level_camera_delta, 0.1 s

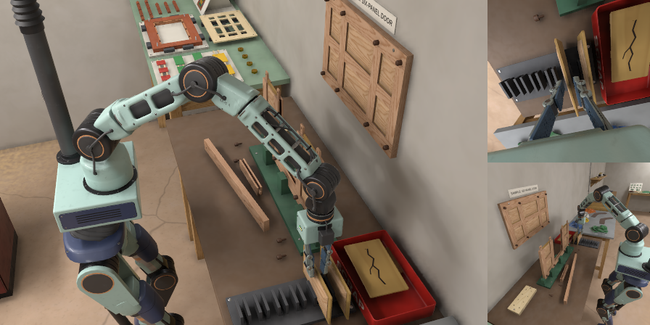R 141 1041 882, 0 100 -2, 96 0 27, 24. Base. Camera 1953, -3 62 79, 100 5 0

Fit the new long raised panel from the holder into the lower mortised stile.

R500500500500500500476 B500500500
